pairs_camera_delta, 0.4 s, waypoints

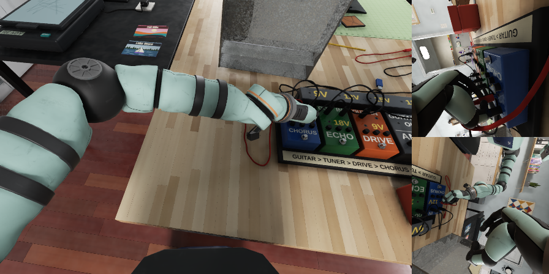R 410 -173 317, -25 -27 93, -95 27 -17, 14, tips 14 21 91, 14 58 92, 5 37 62. L 252 -72 503, 34 -28 90, -93 -26 27, 2, tips 15 -28 91, 15 -48 92, 6 -38 53. Base. Head -1 44. Camera 473, 0 -54 -84

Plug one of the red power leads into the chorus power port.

R: position x=+0 y=+0 z=+0 grip=+1 thumb thumb_x=+0 thumb_y=+0 thumb_z=+0 index index_x=+0 index_y=+0 index_z=+0 middle middle_x=+0 middle_y=+0 middle_z=-1 | L: position x=+2 y=+3 z=+7 grip=-2 thumb thumb_x=+0 thumb_y=-6 thumb_z=-3 index index_x=+1 index_y=+6 index_z=-3 middle middle_x=+0 middle_y=+1 middle_z=+1 | base forward=+0 left=+0 turn_left=+0.0
